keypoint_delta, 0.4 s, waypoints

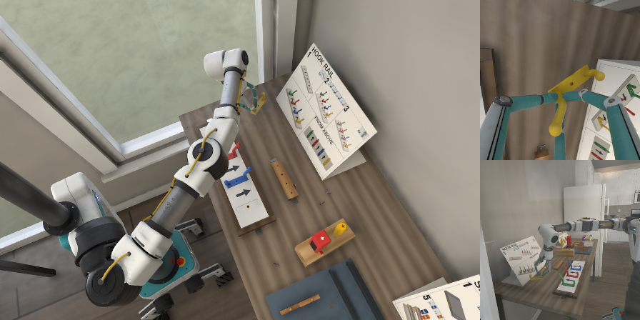R -42 1086 738, 36 93 2, 93 -36 -6, 7, tips 0 -10 198, 9 5 199, -8 5 199. Base. Camera 1176, -8 90 42, 100 9 0

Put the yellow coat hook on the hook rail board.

R503446484500499505486506499t500511496i485491494m515490493
